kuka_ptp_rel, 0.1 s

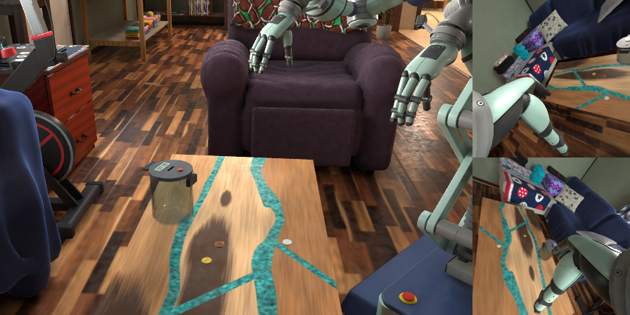R joints -35 58 46 120 66 -71 6, 386 -516 793, 0 0 -100, 100 0 0, 96, tips 15 -12 123, 21 106 124, 4 106 125, -13 107 122. L joints 34 -7 -52 113 -8 -117 48, 446 -77 787, 0 0 -100, -100 0 0, 96, tips 15 12 123, 21 -106 124, 4 -106 125, -13 -107 122. Torso joints 258. Camera 1318 357 1083, -61 -68 -41, -74 67 1

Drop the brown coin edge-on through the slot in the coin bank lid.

R: PTP_REL {A1 0.09, A2 0.14, A3 -0.14, A4 -0.10, A5 0.10, A6 0.03, A7 0.03}
L: PTP_REL {A1 0.04, A2 -0.08, A3 0.00, A4 -0.06, A5 0.00, A6 -0.07, A7 0.01}
